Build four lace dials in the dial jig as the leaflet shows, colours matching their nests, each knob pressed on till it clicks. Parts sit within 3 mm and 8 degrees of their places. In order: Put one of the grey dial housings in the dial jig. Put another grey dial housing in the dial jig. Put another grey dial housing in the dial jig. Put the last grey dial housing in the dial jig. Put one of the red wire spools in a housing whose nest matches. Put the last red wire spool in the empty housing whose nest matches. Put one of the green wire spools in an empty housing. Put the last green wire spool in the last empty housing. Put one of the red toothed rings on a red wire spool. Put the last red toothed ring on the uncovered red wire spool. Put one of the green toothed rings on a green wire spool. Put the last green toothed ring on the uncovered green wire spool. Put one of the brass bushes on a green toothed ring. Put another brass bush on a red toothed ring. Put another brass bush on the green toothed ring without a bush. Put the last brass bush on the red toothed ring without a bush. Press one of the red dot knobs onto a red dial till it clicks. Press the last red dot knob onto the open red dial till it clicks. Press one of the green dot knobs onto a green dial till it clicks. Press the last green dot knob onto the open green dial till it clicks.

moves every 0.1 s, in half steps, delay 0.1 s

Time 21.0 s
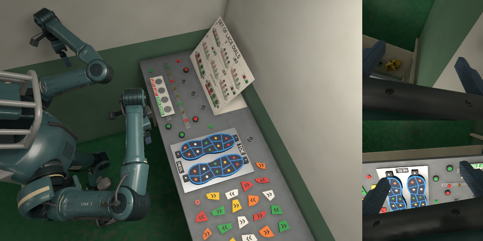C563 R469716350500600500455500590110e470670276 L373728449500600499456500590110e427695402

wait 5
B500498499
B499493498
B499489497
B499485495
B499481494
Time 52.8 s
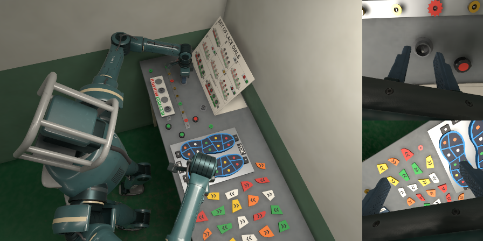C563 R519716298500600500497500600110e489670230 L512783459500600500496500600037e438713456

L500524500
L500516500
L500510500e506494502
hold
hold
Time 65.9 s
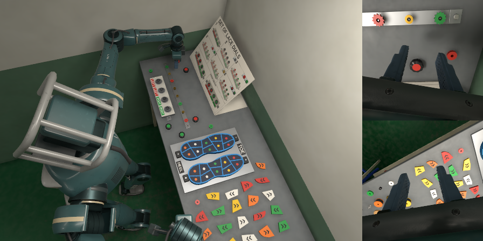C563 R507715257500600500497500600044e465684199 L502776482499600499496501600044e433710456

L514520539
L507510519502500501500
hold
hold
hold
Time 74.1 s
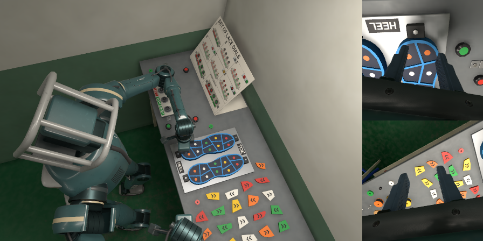C563 R507715257500600500497500600044e465684199 L510773351499600500496500600044e487730424

R500500500 L530498403
L530500403
L530500403
L530502403
L530508403499500498500
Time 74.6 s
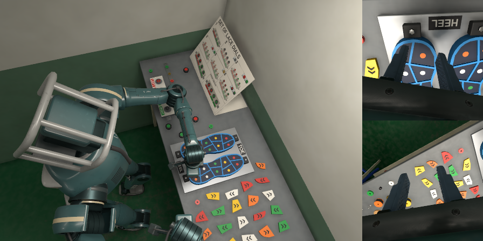C563 R507715257500600500497500600044e465684199 L518773323499600500496500600044e500730398

L530516405
L528524410
L526530418
L520528439
L513520462e495498459
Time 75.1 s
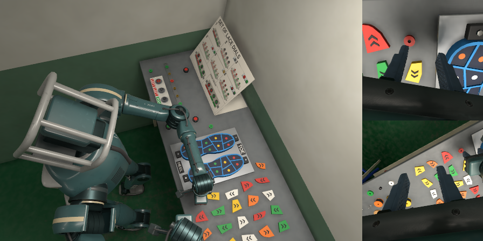C563 R507715257500600500497500600044e465684199 L525778299500600500496500600044e502729372

L507510483e499494483
hold
L502502501
hold
L500502500500500500487
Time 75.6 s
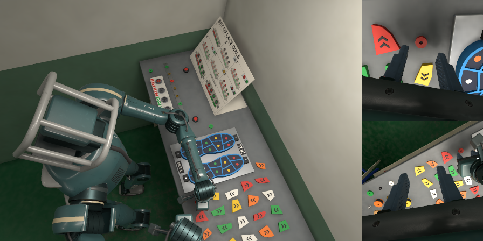C563 R507715257500600500496500600044e465683199 L527780295500600500496500600044e501729366

L495514496
L491528495
L493532496
L497528497
L498522499
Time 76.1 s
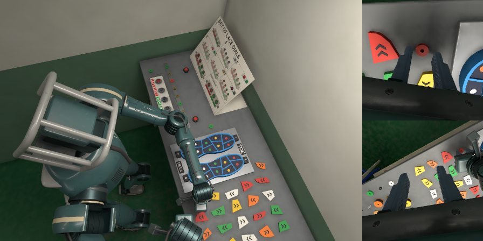C563 R507715257500600500497500600044e465683199 L525786294500600500496500600031e501731366

L500516500
L500510500
hold
hold
L500500500500500500485
hold
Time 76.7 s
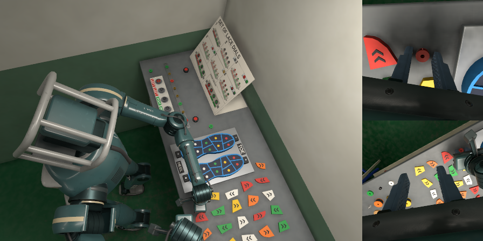C563 R507715257500600500497500600044e465683199 L525789294500600500496500600031e500733365

hold
hold
hold
hold
L500482500
L499462504
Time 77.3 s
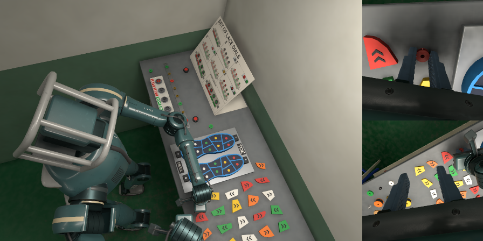C563 R507715257500600500497500600044e465683199 L525789294500600500496500600020e500733365

L494442527
L485434552
L478444575e512480581
L475462593
L472480604501500502500
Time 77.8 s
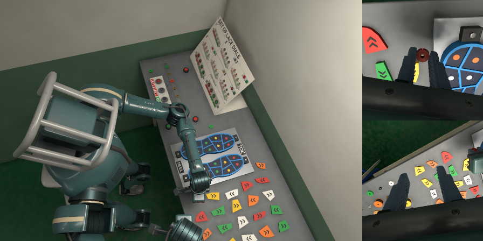C563 R507715257500600500496500600044e465684199 L522775304501600499496501600020e503729377

L469492606
L470498604
L470500604e474478605
L469502606e465474604
L469502606e454486601
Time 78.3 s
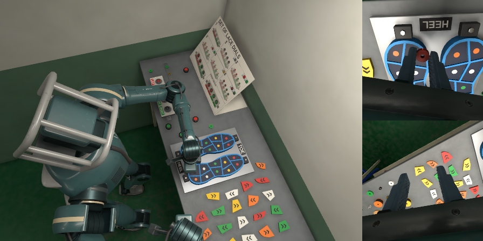C563 R507715257500600500497500600044e465684199 L515772333500600499496501600020e498727406

L469504606
L472502604
L472500604
L470500604
L470500602501500502500
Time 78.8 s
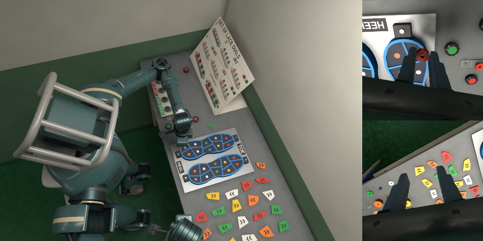C563 R507715257500600500496500600044e465684199 L507772362500600499496501600020e481724433

L470500604
L470502604
L470500604
L472500602
L472500602
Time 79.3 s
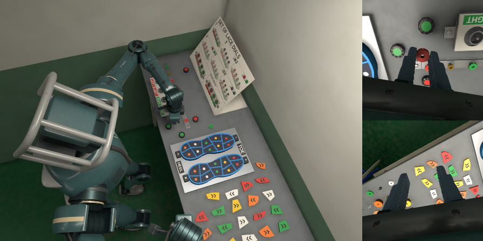C563 R507715257500600500497500600044e465684199 L498772391500600500496500600020e453718451

L472500604
L470502604
L470502604499500502500
L470504602
L472508602
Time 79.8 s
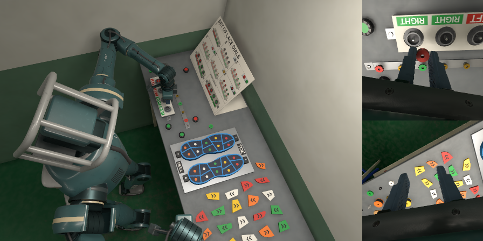C563 R507715257500600500497500600044e465684199 L490772420500600499496501600020e425707456

L475510595
L481510572
L487508546
L493504523
hold
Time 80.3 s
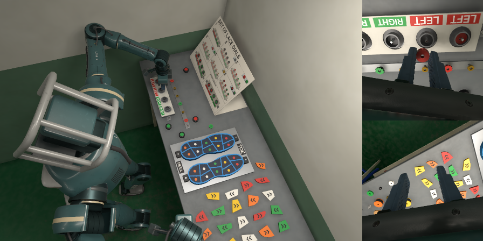C563 R507715257500600500497500600044e465684199 L484774442499600500496500600020e413700455

hold
hold
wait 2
L501500498
hold
L502500499
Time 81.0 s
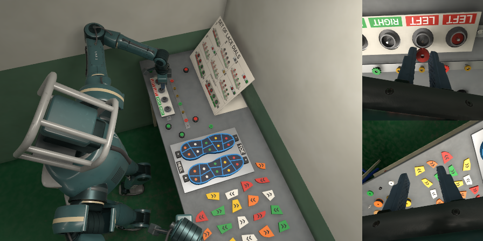C563 R507715257500600500497500600044e465684199 L484775442500600500496500600020e413700455

hold
hold
L494508498
L488518499
L486522498
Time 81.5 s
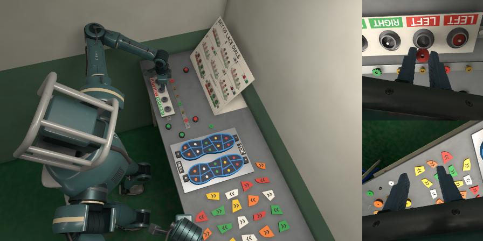C563 R507715257500600500496500600044e465684199 L484776442500600500496500600020e413700455

L490522499
L494520500
L498518501
L500516500
L500514500
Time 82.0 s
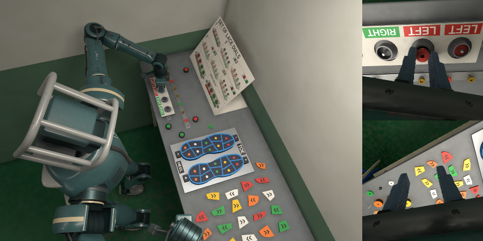C563 R507715257500600500497500600044e465684199 L482781442499600500496500600020e412699454

L500508500
hold
hold
L500500500500500500510
hold
hold
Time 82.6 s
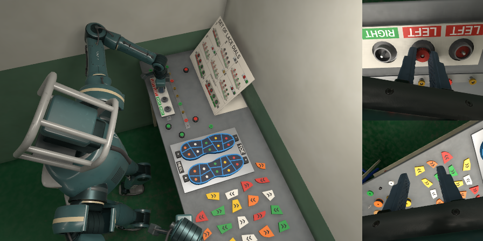C563 R507715257500600500497500600044e465684199 L482783442500600500496500600020e413699455

hold
hold
hold
L500486500
L499470504500500500514e484502497
L489458522
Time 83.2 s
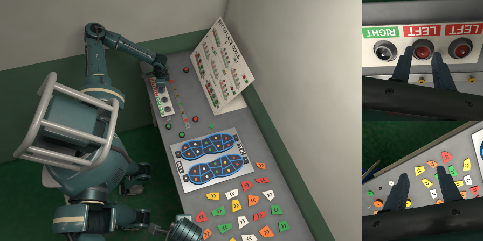C563 R507715257500600500497500600044e465684199 L482781442499600500496500600031e413699454

L479456544
L468470566
L462488581
L459504584
L459516584
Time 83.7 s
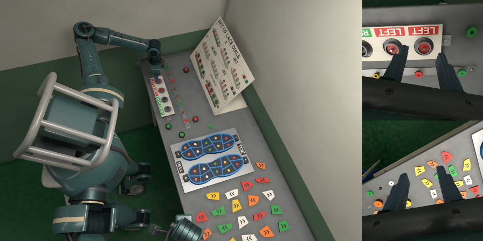C563 R507715257500600500497500600044e465684199 L474773458500600500496500600044e403696452

L463526579500500500500
L466530573e496510501
L476526553e499510502
L487518532
L492508514
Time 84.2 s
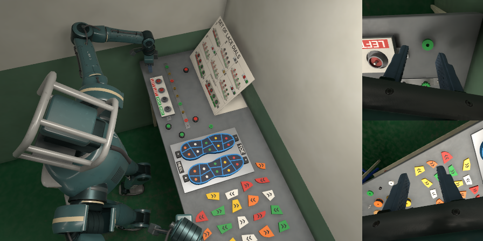C563 R507715257500600500497500600044e465683199 L465780477500600500496500600044e401696451

L497502503500500500500
hold
hold
L501512502500500500487
L501526504
L499532502
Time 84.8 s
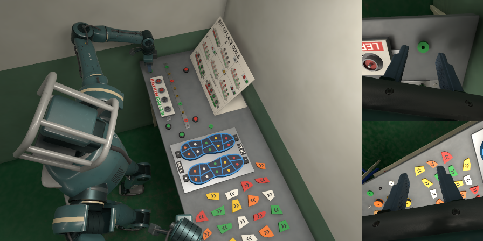C563 R507715257500600500497500600044e465684199 L465781478500600500496500600040e401696451

L500528500
L500520500
L500514500
L500508500
hold
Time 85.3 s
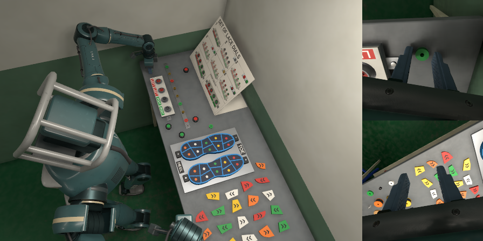C563 R507715257500600500497500600044e465684199 L465788478500600500496500600031e404697452

hold
L500500500500500500485
hold
hold
hold
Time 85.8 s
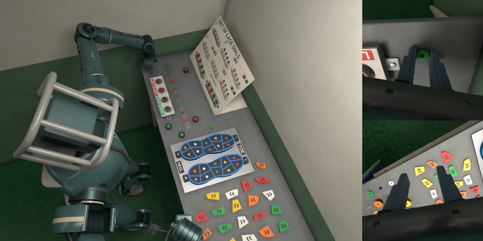C563 R507715257500600500497500600044e465684199 L465788478500600500496500600020e404697452

hold
hold
L501482498
L502464494
L509446476
L522434454
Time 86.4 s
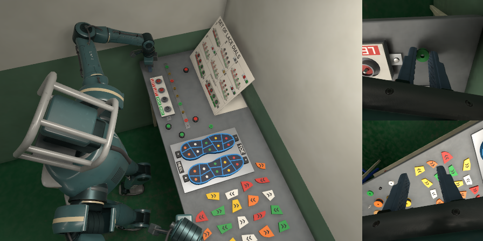C563 R507715257500600500497500600044e465684199 L465783477500600500496500600020e403696451

L532444432502500501500
L539462418
L543480410e512512508
L544492407
L546498405
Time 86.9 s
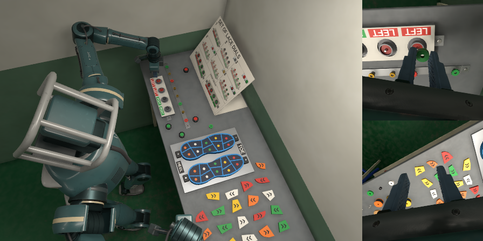C563 R507715257500600500497500600044e465683199 L475772456500600501496499600020e402695451

L544504405501500498500
L544508407
L542510414
L531508436
L521506458
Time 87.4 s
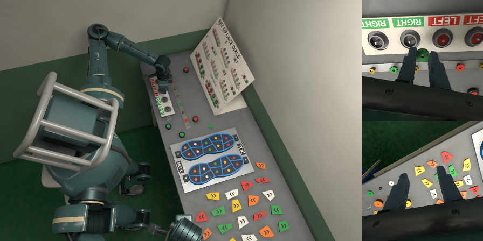C563 R507715257500600500497500600044e465683199 L487773431500600501496499600020e416701455

L510504480
hold
hold
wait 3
L499500502
hold
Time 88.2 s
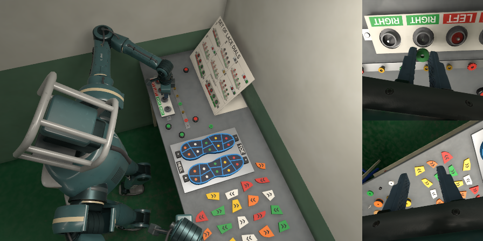C563 R507715257500600500497500600044e465684199 L489774427500600501496499600020e421704456

hold
hold
L492510498
L486520498
L486524498
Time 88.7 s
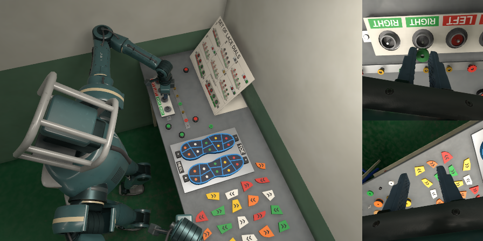C563 R507715257500600500497500600044e465684199 L488776427500600501496499600020e420704456

L490524497
L496520499
L498518499
L500516500
L500514500
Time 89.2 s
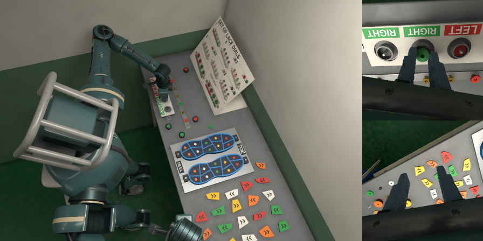C563 R507715257500600500497500600044e465684199 L486781427500600501496499600020e420703456

hold
hold
hold
L500500500500500500510
hold
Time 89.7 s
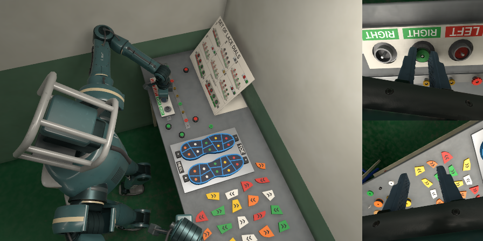C563 R507715257500600500497500600044e465684199 L486783427500600501496499600021e420704456

hold
hold
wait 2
L500482500
L506464495500500500514
L530458482
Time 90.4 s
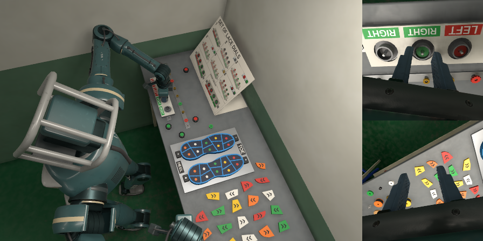C563 R507715257500600500497500600044e465684199 L486780427500600501496499600030e420703456

L558462465
L580476453
L589490445
L591496443e611542482
L593496444e608534473
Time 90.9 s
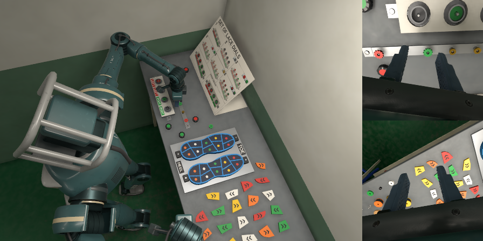C563 R507715257500600500497500600044e465684199 L505773415500600500496500600044e438713456

L593496444
L592502441
L591506443
L591512445
L588524447499500498500
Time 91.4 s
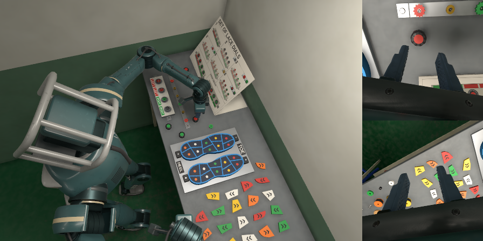C563 R507715257500600500496500600044e465684199 L530774399499600500496500600044e467721445

L581530451
L561528462
L538522476
L517512490
L504504499
